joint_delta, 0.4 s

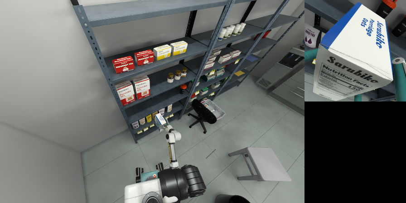R joints -8 -1 6 116 26 -51 61, 592 -221 825, 84 26 -47, 30 -96 0, 56, tips 0 -60 198, 15 17 196, -13 17 197. Torso joints 413. Base. Head -10 52. Camera 60 -20 1931, 60 -10 -79, -17 -99 0

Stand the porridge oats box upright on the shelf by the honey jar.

R556537516588497366574486t499550490i501469494m508464490 B500500500 E500500
